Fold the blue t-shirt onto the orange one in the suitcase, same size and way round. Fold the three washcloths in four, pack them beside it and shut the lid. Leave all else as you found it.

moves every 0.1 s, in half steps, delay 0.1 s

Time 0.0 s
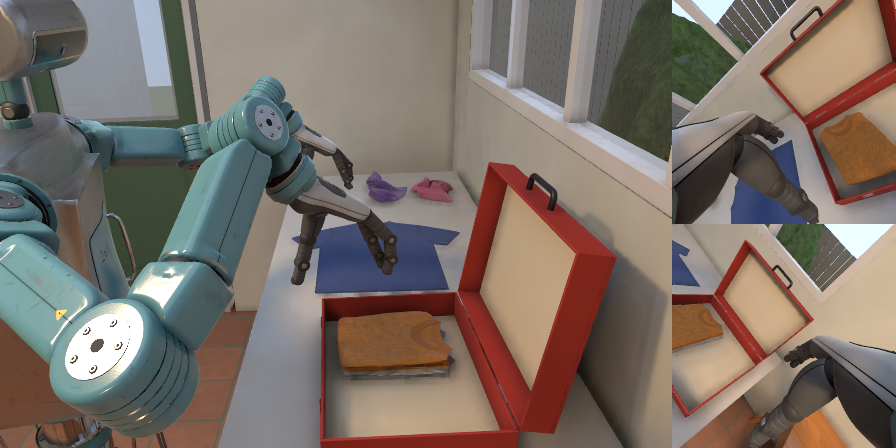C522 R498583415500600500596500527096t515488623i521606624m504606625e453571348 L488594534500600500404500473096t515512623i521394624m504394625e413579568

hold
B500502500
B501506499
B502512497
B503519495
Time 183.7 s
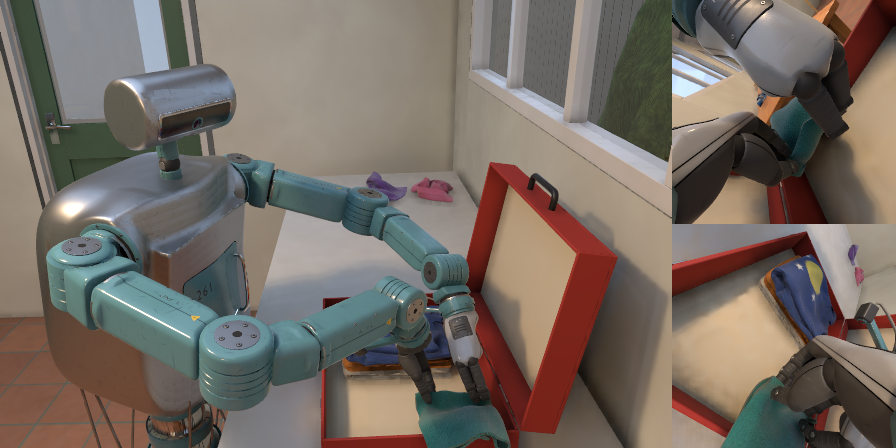C522 R532666452528591469510529595004t514537624i519556625m504557625e464607400 L555666451529594482506517598003t518461623i520442625m504444624e511614545

R499530543500500506500 L505530543501500504500
R498528541 L504528541501500504500
R497526539500500503500t504525489 L503526540
R497526539500500503500 L503526537
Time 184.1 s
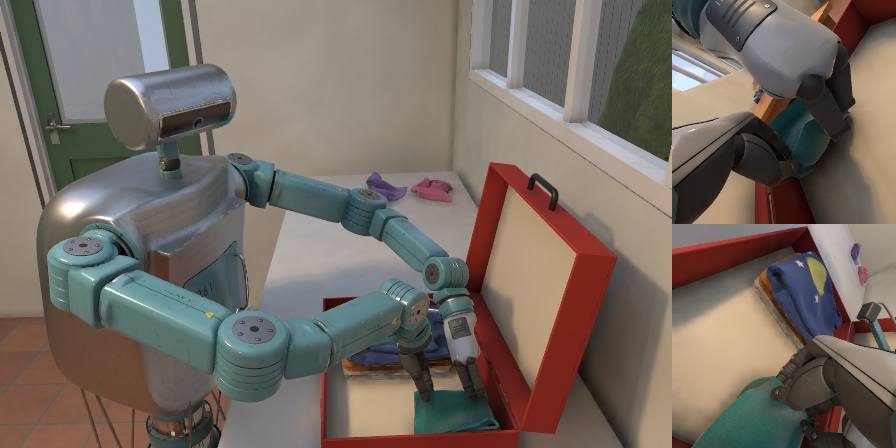C522 R533672459525592469509530595004t514537624i519556625m504557625e467610407 L555672459526595482506517598003t518461623i520442625m504444624e510617552

R498524538 L503524537500498503500
R499524535500500503500 L503524534
R497522534 L502522533500500503500
R496522532500500503500 L502522530
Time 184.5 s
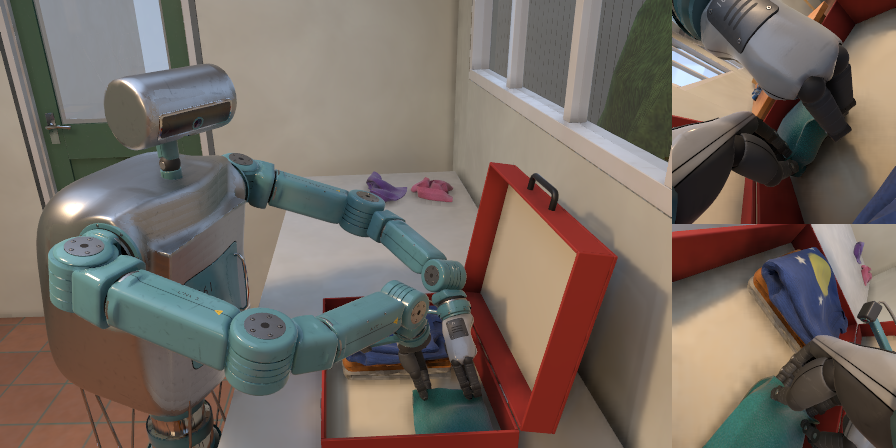C522 R533677466524592469508530595004t514537624i519556625m504557625e469613413 L555677466525595482505517598003t518461623i520442625m504444624e509620557

R496520529 L503518529
R498512520501500502500 L503512519
R498506510 L502508512
Ri501483493
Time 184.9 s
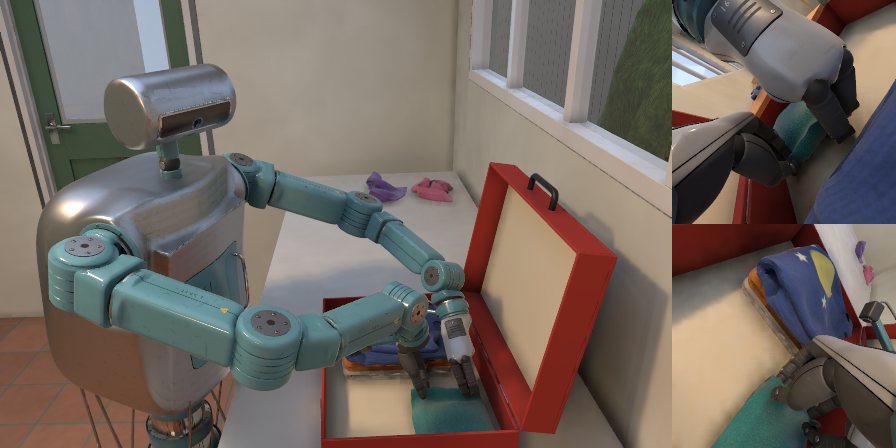C522 R533679470523592469508530595004t514538624i519556625m504557625e470614416 L555678469525595482505517598003t518461623i520442625m504444624e509621559

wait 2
Rt504525489
R497502503501500502500t503523491i500485494m500492497 L502506506504500502500t500480492i500515494m500506498
R497500503504500502500t502512496i500492497m500497499 L502504506504498502500t499490496i501508497m500502499
R497498503506498500500t501499500i500503500m500503500 L502502506506498500500t498503500i501498500m500495501
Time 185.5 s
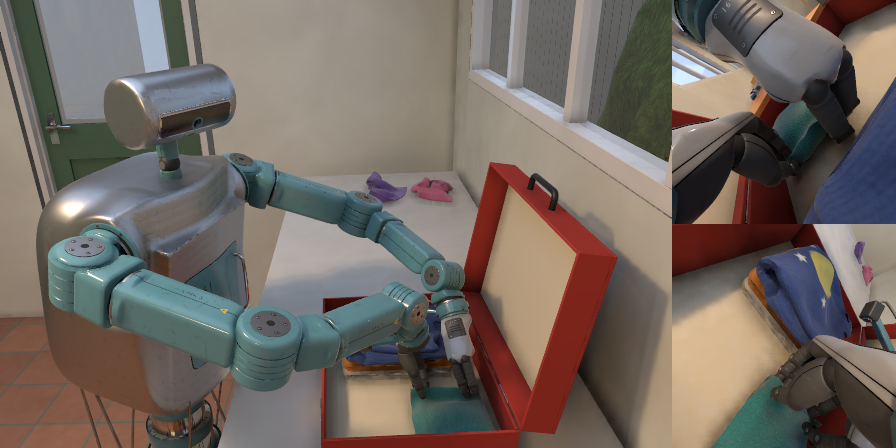C522 R533679470523593470508529595005t514537624i522556625m504557625e470614416 L555678469524596483505516599004t518461624i520442625m504444624e509621559

R497496503508498501500t501494500i499507500m500505500 L502500506506498500500t497508501i501495500m500494501
R497496503508498501500i500505500 L501498504506498500500t496509501i501495500m500494501
R498496501507498499500t502492500i500507500m500506500 L500496503506500500500t497509501i501494501m500493501
R500496500507500499500t501494500i500504500m500504500 L498494501506500500500t498508500i500494500m500493500
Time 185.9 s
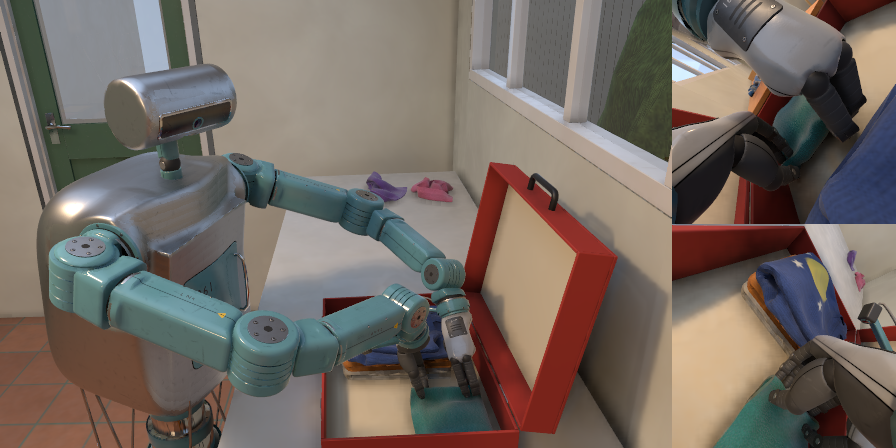C522 R532678470524594475506524597017t515531624i521563625m504563625e469615414 L556678470524596487504513599019t515471625i521437625m504436625e509619559

R502494499508500501500t500494500i500505500m500505500 L500494500506498500500t500504500i500493500
R500480500506498500500t500497500 L497486500i500494500m500498500
R497456503 L496470501
R494438505500500500500e505464485 L495454504i500501500e509470513
